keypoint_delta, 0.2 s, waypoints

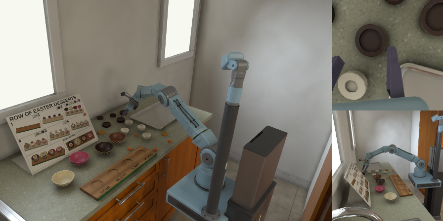R -221 819 1642, -56 83 8, 15 0 99, 65. Base. Camera 884, 3 43 90, 100 -7 0

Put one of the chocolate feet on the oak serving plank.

R499502502499501500499499500 B500500500
